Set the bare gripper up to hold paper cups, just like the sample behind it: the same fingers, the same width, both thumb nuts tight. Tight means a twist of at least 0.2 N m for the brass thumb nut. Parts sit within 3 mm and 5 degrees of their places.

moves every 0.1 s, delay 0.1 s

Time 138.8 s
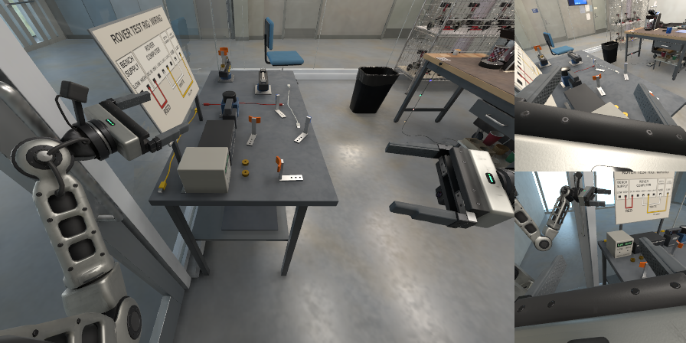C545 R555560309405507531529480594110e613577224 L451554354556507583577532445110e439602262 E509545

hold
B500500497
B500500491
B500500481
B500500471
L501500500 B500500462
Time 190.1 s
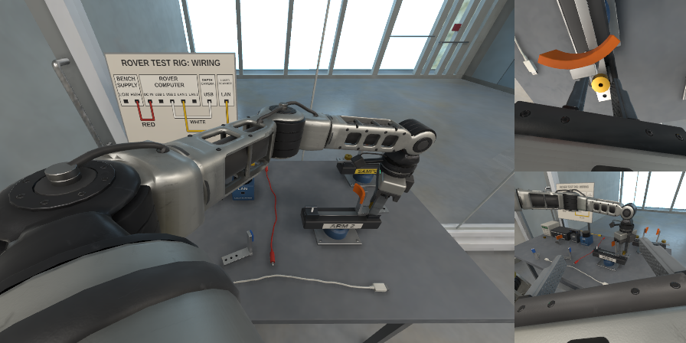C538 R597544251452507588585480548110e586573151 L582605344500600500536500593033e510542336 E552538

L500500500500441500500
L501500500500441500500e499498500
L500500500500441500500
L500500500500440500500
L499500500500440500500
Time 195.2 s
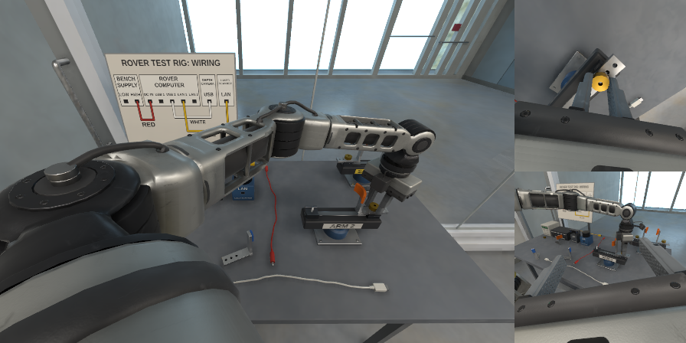C538 R597544251452507588585480548110e586573151 L582605344500600500548500412023e510542336 E552538

L500500500500500500500
hold
L500500500500496500500
L500500500500475500500
L500500500500453500500e501498500
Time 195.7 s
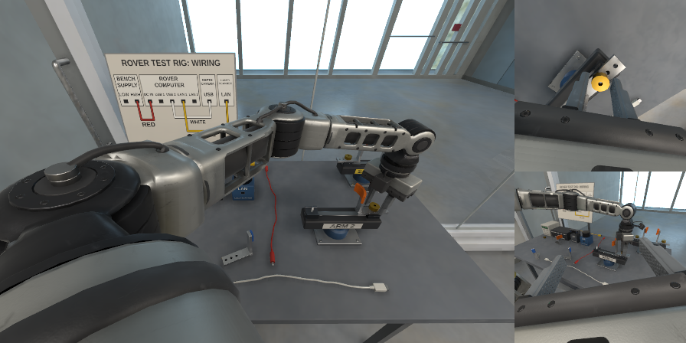C538 R597544251452507588585480548110e586573151 L582605344500600500555500417033e510542336 E552538

L500500500500443500500
L500500500500441500500
L500501500500441500500
L500500500500441500500e502499500
L500500500500441500500
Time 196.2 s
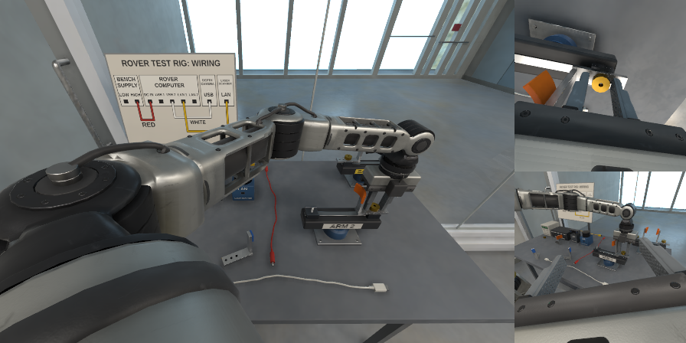C538 R597545251452507588585480548110e586573151 L582605345500600500600500509033e510543336 E552538

L500499500500441500500
L500500500500441500500e501500500
L500500500500441500500
L500500500500441500500
L500500500500441500500e500499500
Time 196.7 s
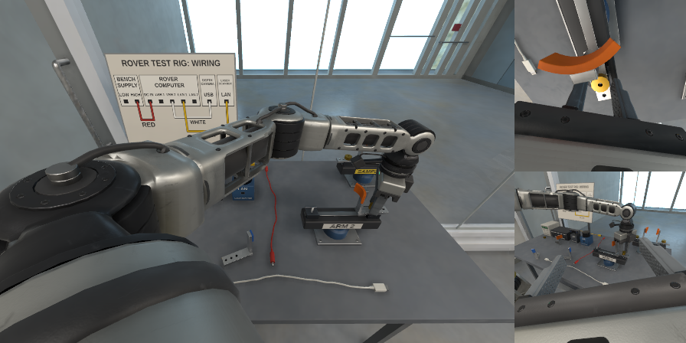C538 R597545251452507588585480548110e586573151 L582605345500600500536500593033e510543336 E552538

L500500500500441500500
L500500500500441500500
L500500500500441500500
L500500500500441500500e499499500
L500500500500441500500
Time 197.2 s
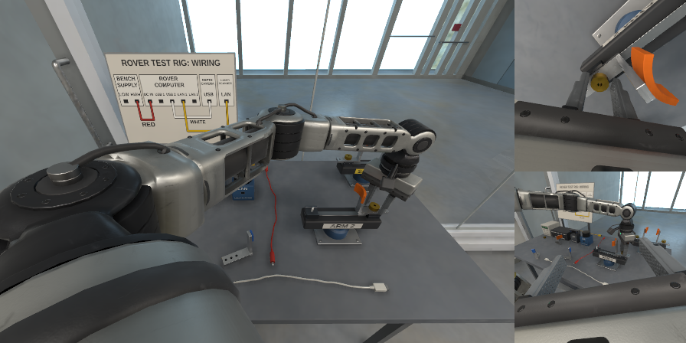C538 R597544251452507588585480548110e586573151 L582605344500600500432500573033e510543336 E552538

L500500500500441500500
L500500499500441500500
L500500500500440500500e500499500
L500500500500441500500
L500500500500441500500
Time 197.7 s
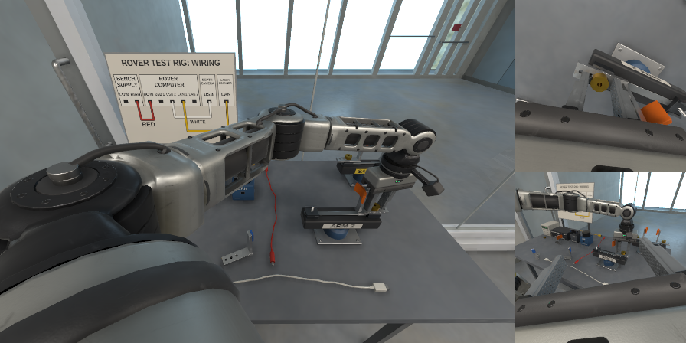C538 R597544251452507588585480548110e586573151 L582605345500600500405500470033e510543336 E552538

L500501500500441500500
L500500500501445500500
L500500500501466500500
L500500500500488500500
L500500500e500497500
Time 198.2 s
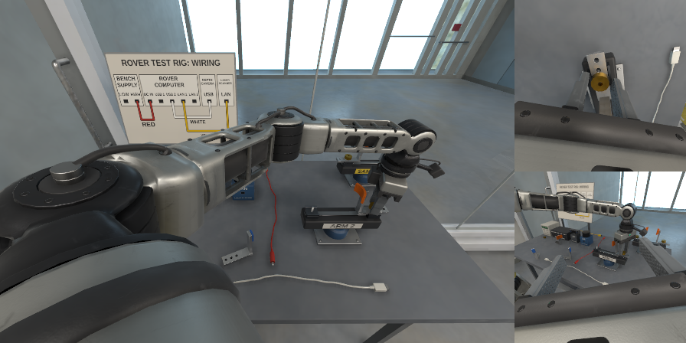C538 R597544251452507588585480548110e586573151 L582605345500600500461500408033e510545336 E552538

Le500497500
hold
L500500500500500500467
hold
hold
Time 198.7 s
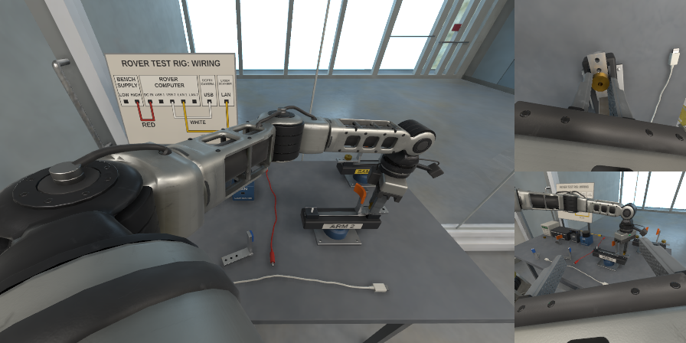C538 R597545251452507588585480548110e586573151 L582605345500600500461500408024e510544336 E552538

hold
L500500500500504500500
L500500500500525500500
L500500500500547500500
L500500500500557500500e499497501
L500500499499559500500
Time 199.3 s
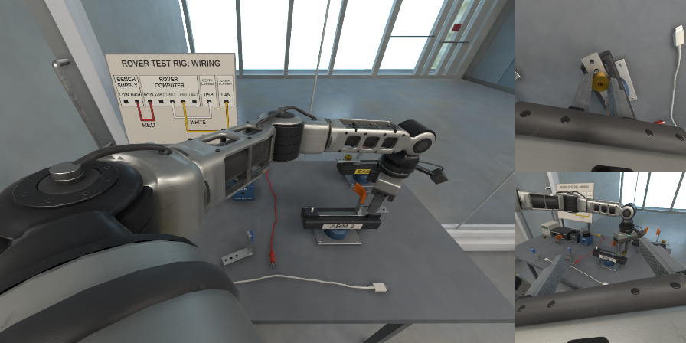C538 R597545251452507588585480548110e586573151 L582605345500600500431500428024e510545336 E552538

L500500499499559500500
L500500499500559500500
L499500500500560500500e499496501
L499500500500560500500
L499500500500559500500
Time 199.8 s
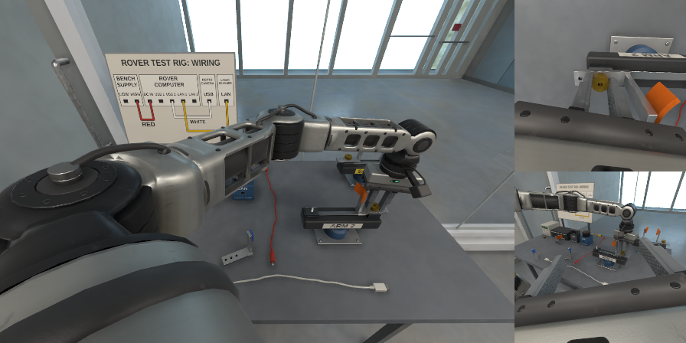C538 R597544251452507588585480548110e586573151 L582605344500600500405500531023e510543336 E552538

L499500500500559500500
L499500500500559500500
L499500500500559501500e500496500
L499500500500559501500
L499500500500559501500
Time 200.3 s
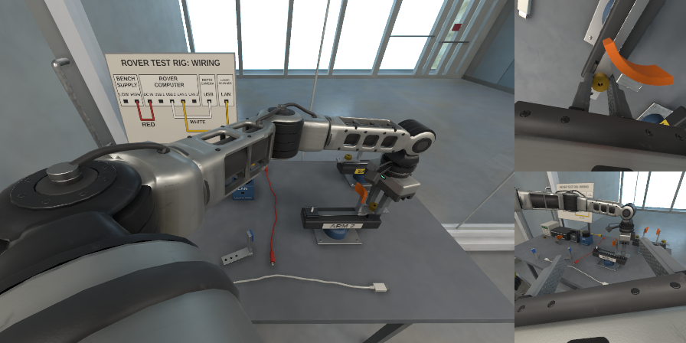C538 R597544251452507588585480548110e586573151 L582605344500600500486500599023e510542336 E552538

L499500500500559501500
L499500500500559500500e501499500
L499500500500559500500
L499500500500559500500
L499500500500559501500e501497500
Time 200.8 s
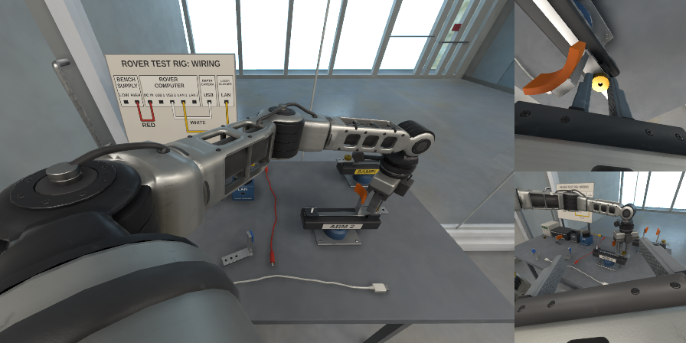C538 R597545251452507588585480548110e586573151 L582606344500600500583500555023e510543336 E552538

L499500500500559501500
L499500500500559500500
L499500500500559500500
L499500500500559500500e501499500
L500500500500555500500
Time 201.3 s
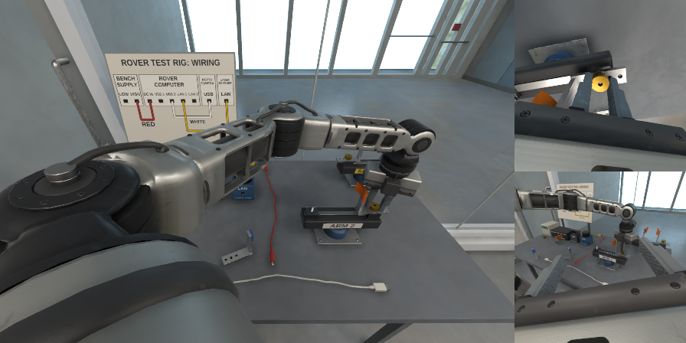C538 R597544251452507588585480548110e586573151 L582605344500600500586500450023e510542336 E552538

L500500500500535500500
hold
hold
L500500500500500500500
hold
L500500500500500500510
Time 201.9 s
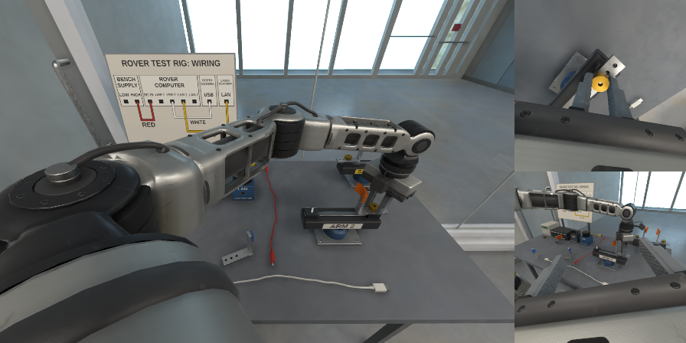C538 R597545251452507588585480548110e586573151 L582605344500600500549500413023e510542336 E552538

hold
hold
hold
L500500500500496500500
L500500500500476500500
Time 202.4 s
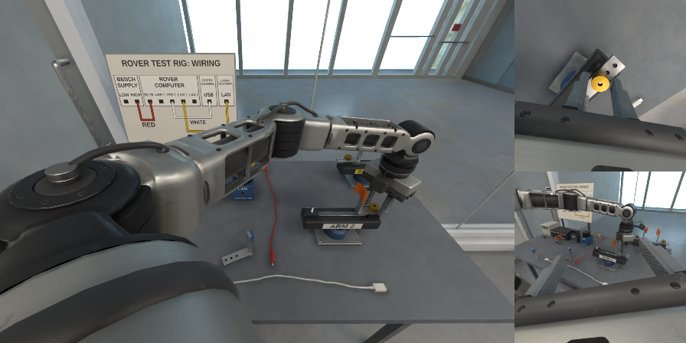C538 R597545251452507588585480548110e586573151 L582605344500600500549500413033e510542336 E552538

L500500500500454500500e501499500
L500500500500445500500
L500500500500443500500
L499500500500443501500e499498500
L500500500500443500500
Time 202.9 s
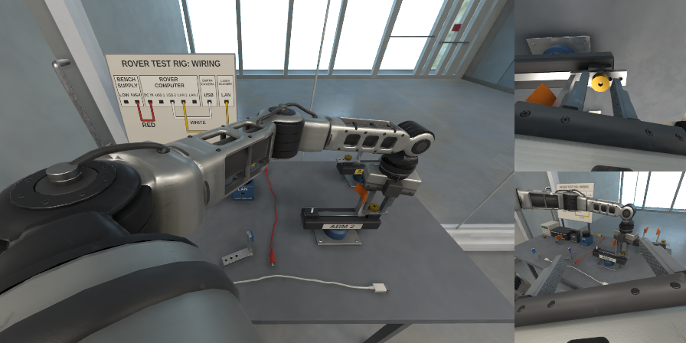C538 R597545251452507588585480548110e586573151 L582606344500600500599500484033e510543336 E552538

L501499500500442500500
L500500500500442500500
L499500500500443500500e500498501
L500500500500443500500
L500500500500443500500
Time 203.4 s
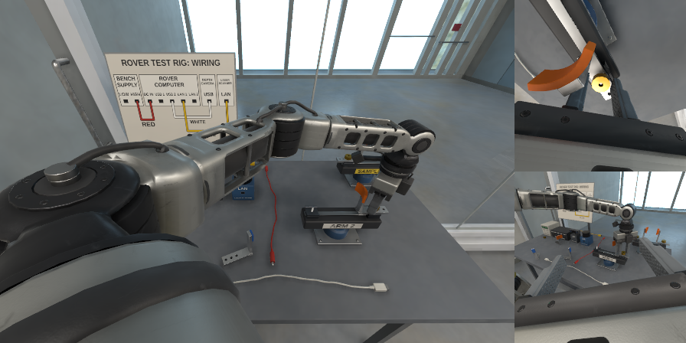C538 R597544251452507588585480548110e586573151 L582605345500600500561500580033e510542336 E552538

L500501500500443500500
L500500501500442500500
L500500500500442500500e501498500
L500500499500443500500
L500499500500443500500
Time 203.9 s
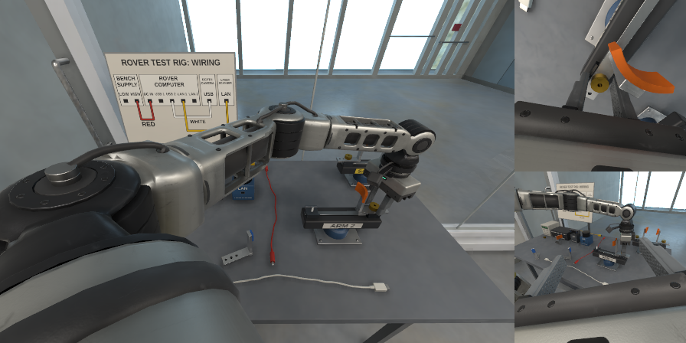C538 R597544251452507588585480548110e586573151 L582605345500600500457500590033e510542336 E552538

L500500500500443500500
L500500500500443500500
L500500500500442500500e500501499
L500501500500442500500
L500501500500443500500e498499500
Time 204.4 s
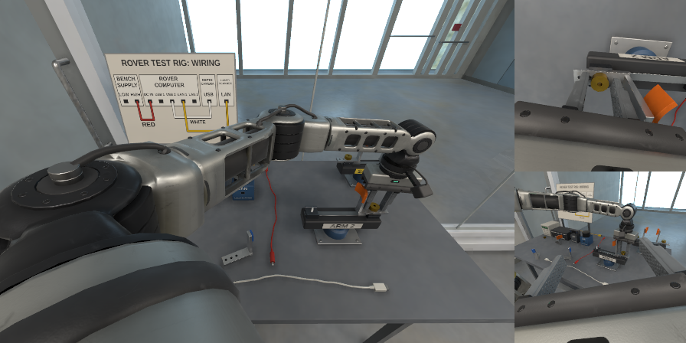C538 R597545251452507588585480548110e586574151 L582605345500600500400500504033e510544336 E552538

L500501500500447500500
L500499500500467500500
L500499500500488500500
L500500500
hold
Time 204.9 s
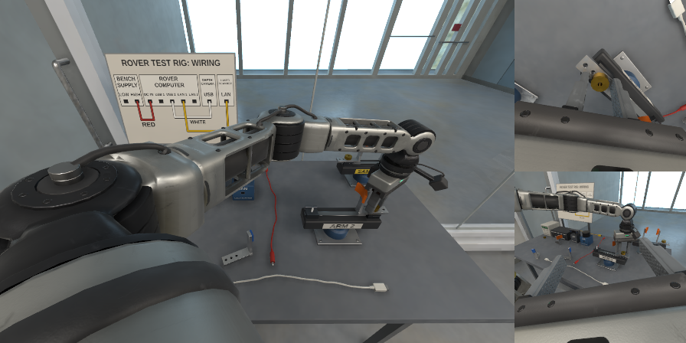C538 R597544251452507588585480548110e586573151 L582605345500600500417500445033e511544336 E552538

L500500500500501500467
hold
hold
hold
L500500500500504500500
L500500500500524500500
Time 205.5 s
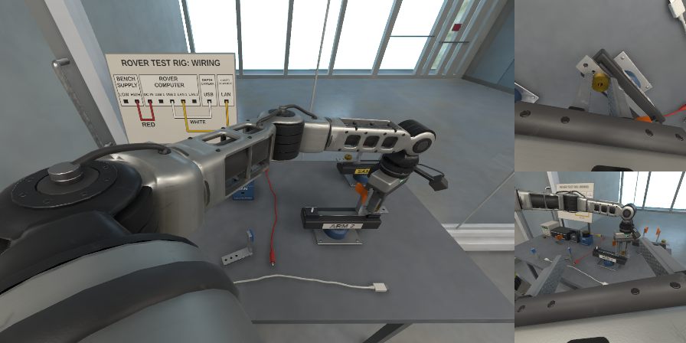C538 R597544251452507588585480548110e586573151 L582605345500600500416500446023e510544336 E552538

L500500500500547500500
L500500500500557500500e498496501
L499500500500558500500
L499500500500558500500
L499500500500559500500
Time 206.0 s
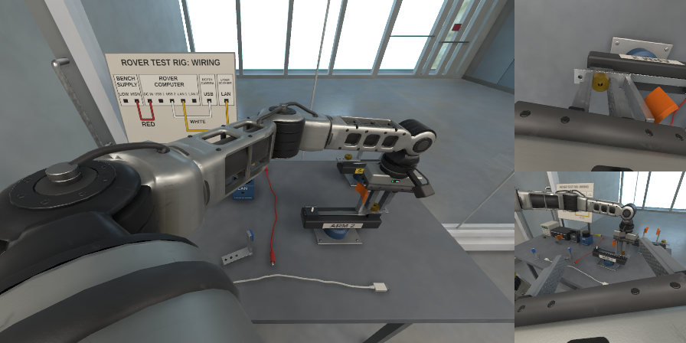C538 R597544251452507588585480548110e586573151 L582605345500600500403500523023e510543336 E552538

L499500500500559500500
L499500500500559500500e500496501
L499500500500558500500
L499500500500558500500
L499500500500559501500
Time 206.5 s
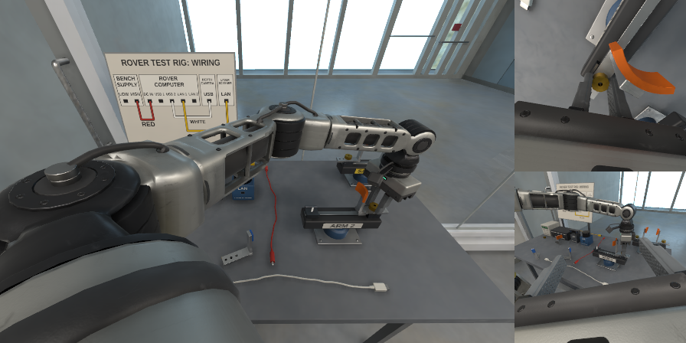C538 R597544251452507588585480548110e586573151 L582605345500600500477500597023e510542336 E552538

L499500500500559501500
L499500500500559500500e500496501
L499500500500559500500
L499500500500558501500
L499500500500558501500
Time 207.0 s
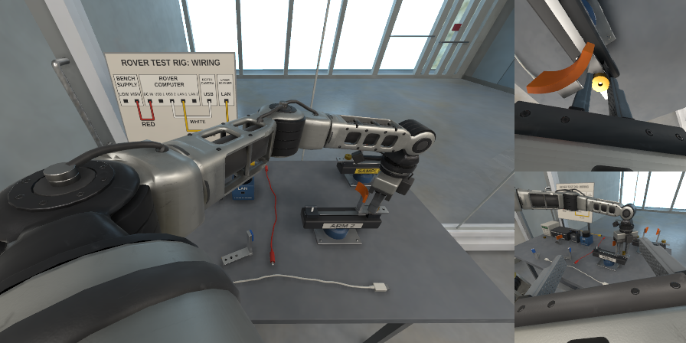C538 R597544251452507588585480548110e586573151 L582605344500600500577500564023e510542336 E552538

L499500500500559500500
L499500500500559500500e499497501
L499500500500559500500
L499500500500559500500
L500500500500559500500
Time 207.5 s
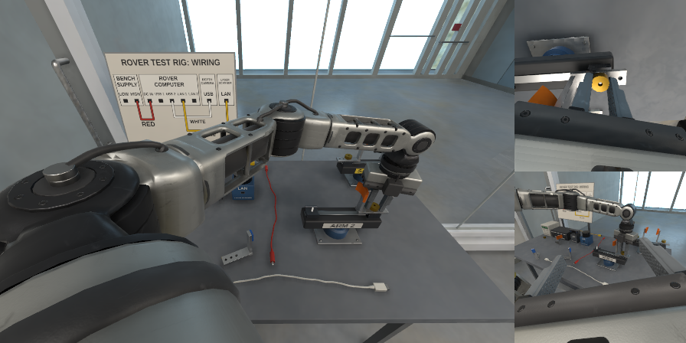C538 R597544251452507588585480548110e586573151 L582605344500600500592500460023e510541336 E552538

L500500500500556500500e502499499
L500500500500536500500
L500500500500514500500
hold
hold
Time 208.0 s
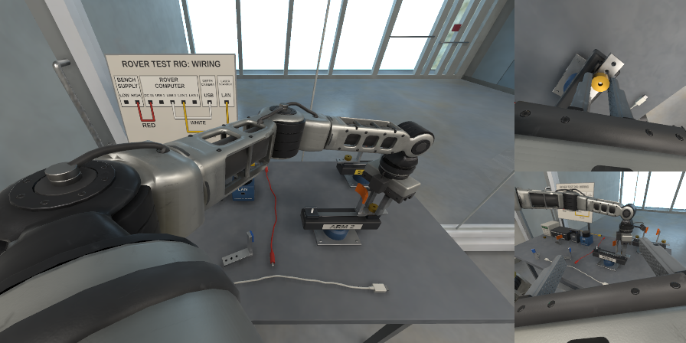C538 R597545251452507588585480548110e586573151 L582606344500600500540500408025e511543336 E552538

L500500500500500500511
hold
hold
hold
L500498500
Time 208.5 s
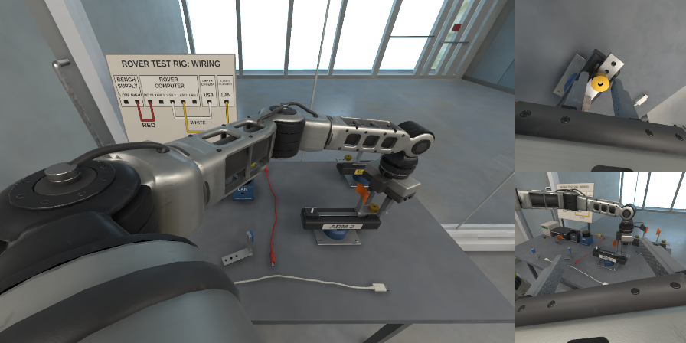C538 R597545251452507588585480548110e586573151 L582606344500600500539500408036e511542336 E552538

L500489500
L500479502501500499500
L500473508503499496500
L500471517506497492500
L501472530510495486500
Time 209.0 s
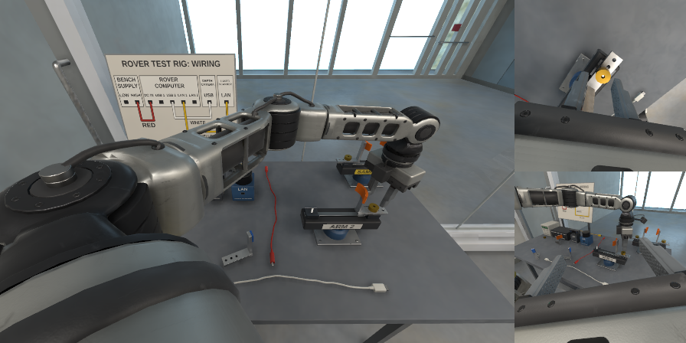C538 R597545251452507588585480548110e586573151 L582596347504600503540501409036e508539338 E552538

L499474539513493481500e466487519
L490479539514490482500
L479484532513487485500
L463490522511484488500
L450495515509481491500
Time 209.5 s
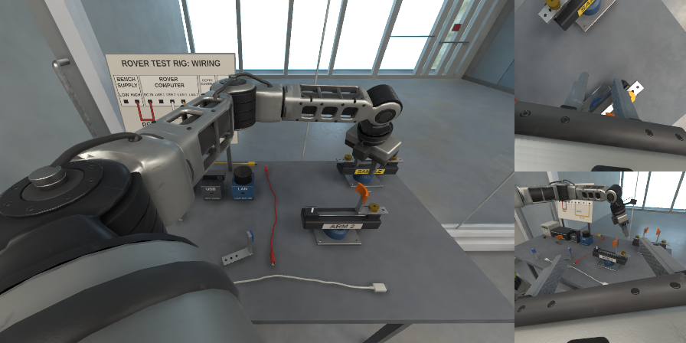C538 R597545251452507588585480548110e586573151 L575584365530591530558507419036e489533347 E552538

L443499509509481492500
L441503505509483492500
L441505502510487490500
L442506501511490488500
L449506501510493488500
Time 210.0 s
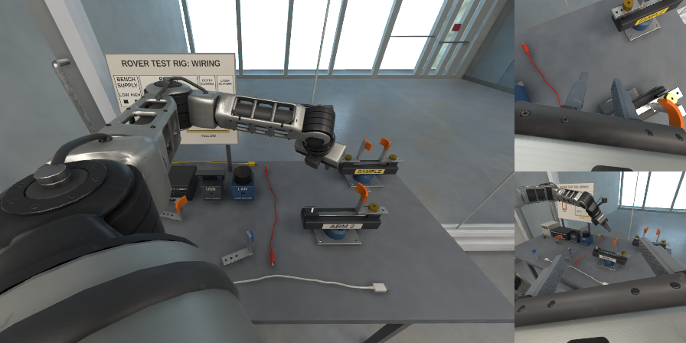C538 R597545251452507588585480548110e586573151 L544585369534576555581506442036e458535350 E552538

L458505500509496489500
L470503499508498492500
L481502499505499495500
L491501500502500497500
hold
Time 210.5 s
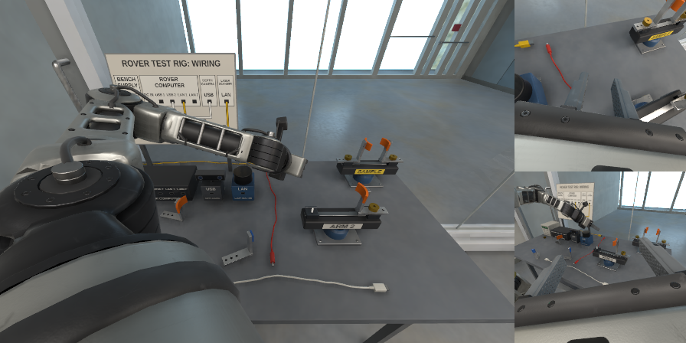C538 R597545251452507588585480548110e586573151 L526586369542562567585500447036e434536343 E552538

hold
hold
B498500504
B492500517
B484500535
R498499500 L497499500 B477499550
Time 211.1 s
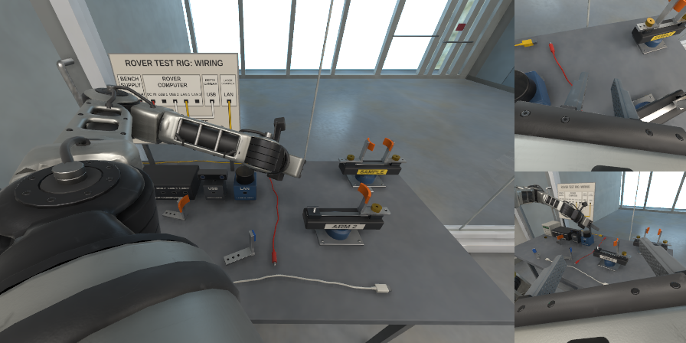C538 R597545251452507588585480548110e586573151 L526587369542562566585500447036e433536342 E552538

B472498559
L499500500 B471498562
R500500500 B473499559
L500501500500499500500 B477499550
B484499535
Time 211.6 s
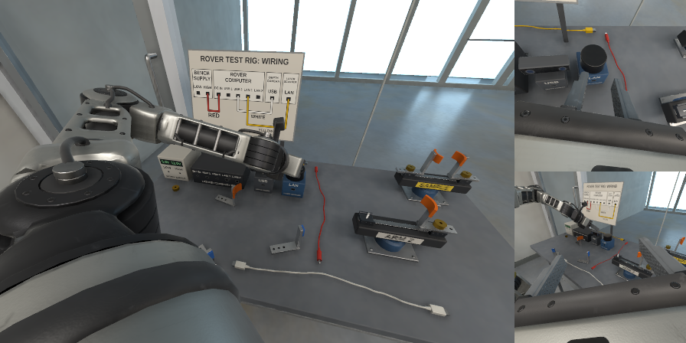C538 R597545252452507588585480548110e586573151 L526586370542562566585500447036e433536342 E552538

L502500499 B493500517
R502501499
L503501501
hold
hold
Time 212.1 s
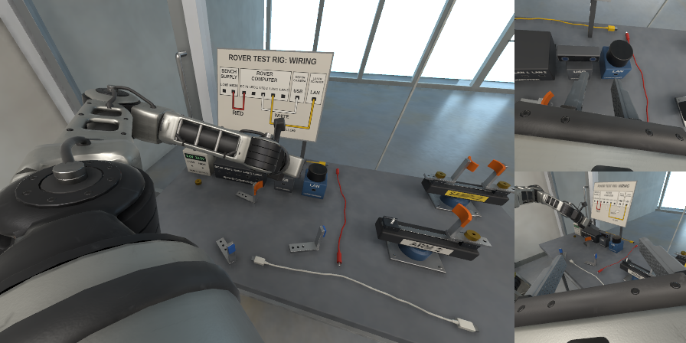C538 R597545251452507588585480548110e586573151 L526587369542562567585500447036e433536342 E552538

hold
L491504498
L481508496501500500500
L469514494501500499500
L460520492501500499500
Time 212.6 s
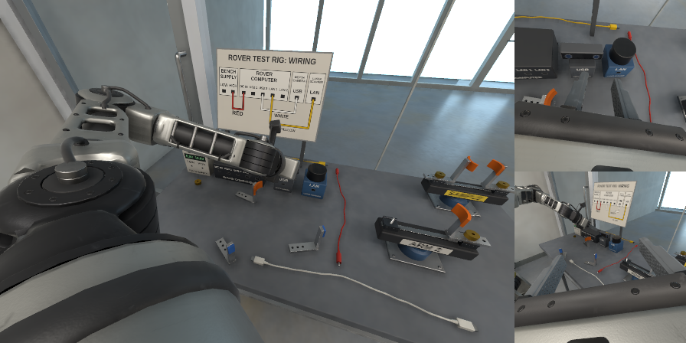C538 R597545252452507588585480548110e586573151 L522588369542561567585500447036e430536340 E552538

L457526491502500499500
L458532491502500499500
L462536493
L466537494501499500500
L474535498
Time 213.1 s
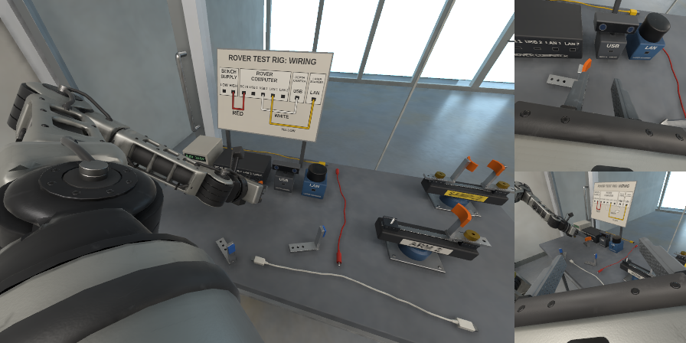C538 R597545251452507588585480548110e586573151 L500604364543559569585500448036e417532330 E552538

L483530501501500499500
L492521505
L499513507
L501506505
L501502501
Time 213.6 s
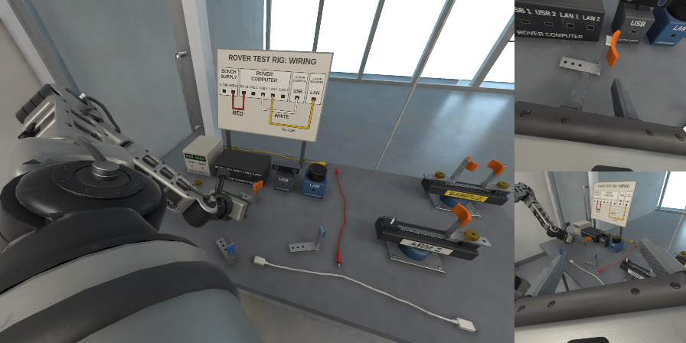C538 R597545252452507588585480548110e586573151 L492618366543557570585500448036e419534333 E552538

hold
hold
L504504508
L509508515
L511510517
L509510515
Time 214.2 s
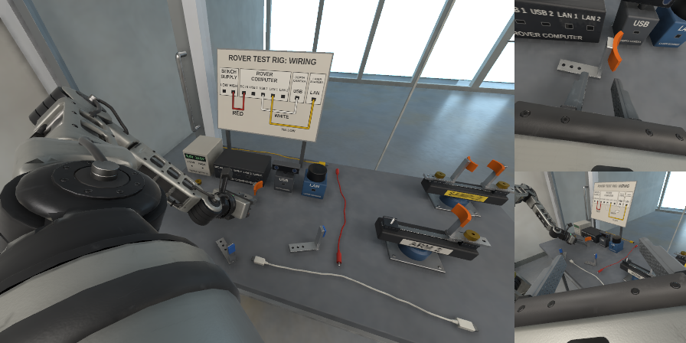C538 R597545252452507588585480548110e586573151 L494620369543558570585500448036e422536335 E552538

L508510514
L508511513
L507510512
L506509510
L504505506
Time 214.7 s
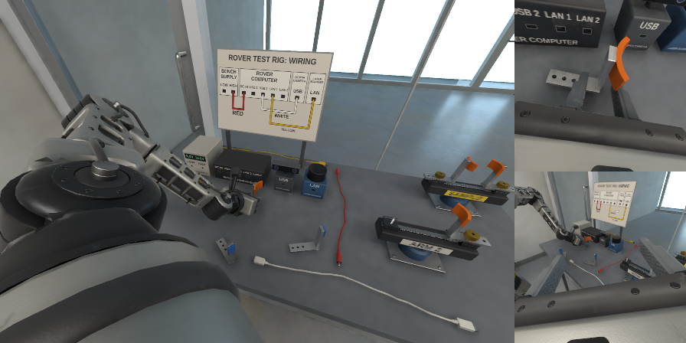C538 R597545251452507588585480548110e586573151 L499626377543557570586500448036e428540339 E552538

hold
hold
hold
L500500500500500500464
hold
hold
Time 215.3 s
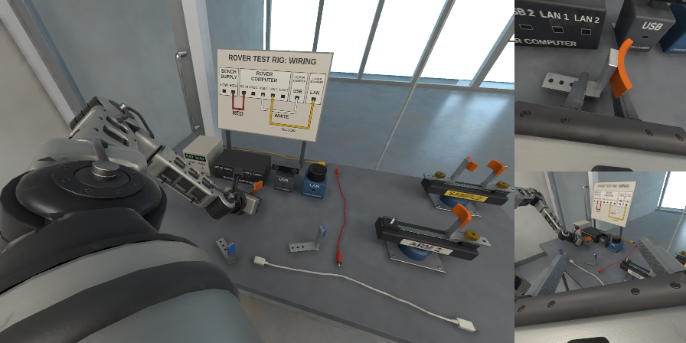C538 R597545252452507588585480548110e586573151 L500627378543557570585500448036e430541340 E552538

hold
hold
hold
L501494499
L503485498
L511477495501499500500
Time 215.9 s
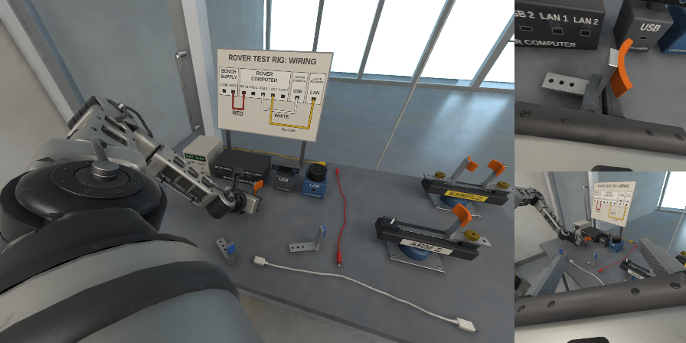C538 R597545251452507588585480548110e586573151 L500625378543558570585500448007e429540339 E552538

L523474489501498500500
L535476482500497500500
L545478476500497500500e532507517
L550479473500497501500e544509520
L551478474500497501500
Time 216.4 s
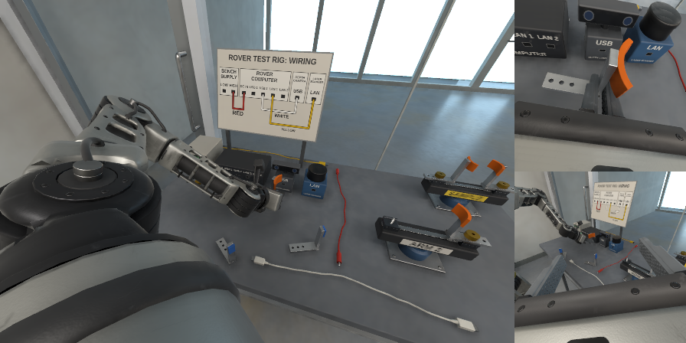C538 R597545252452507588585480548110e586573151 L518612369540557572588500452007e435541342 E552538

L551481472500496500500
L552482473501496499500
L552484473500496500500
L552485472500497500500e566507499
L553486471500497500500e566506493
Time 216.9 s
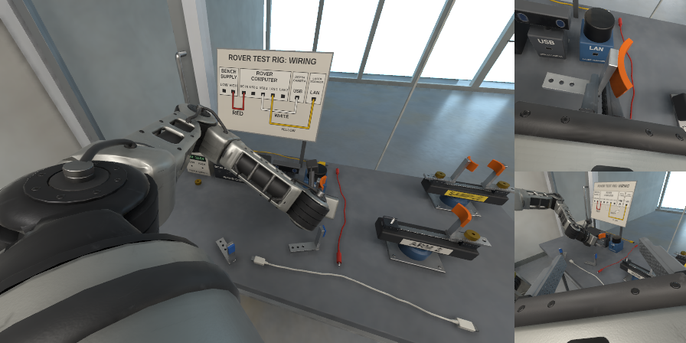C538 R597545252452507588585480548110e586573151 L546602353534558574591500458007e466547349 E552538

L553488472500496499500e564505487
L553490471500496499500
L553492471500497500500
L553493471500497500500
L553494471500497500500
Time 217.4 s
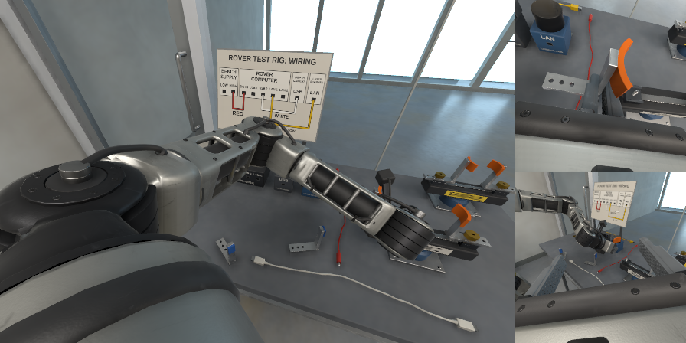C538 R597545252452507588585480548110e586573151 L575597338528558577594500465007e501550341 E552538

L549496474500497499500
L542498479500498499500
L531501488500499500500
L520504497
L510505502501500499500
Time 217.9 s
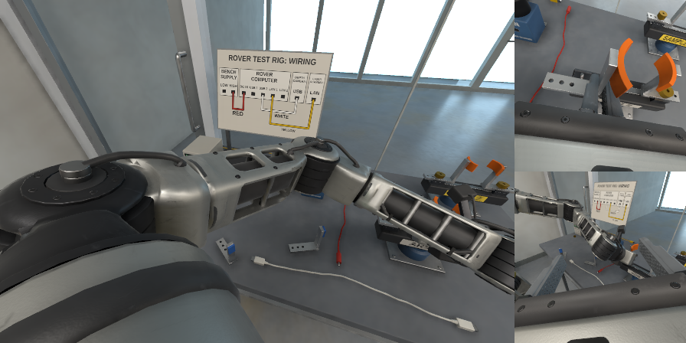C538 R597545252452507588585480548110e586573151 L597596327524558578595501470007e523551322 E552538

L504503502
hold
hold
L502501508499500501500
L504501516
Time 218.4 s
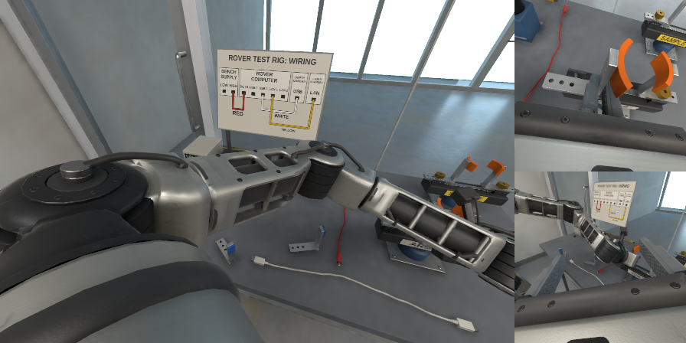C538 R597545252452507588585480548110e586573151 L599597327525557578595500470007e524552320 E552538

L504503517
L503504512
L501503506
hold
L500500500
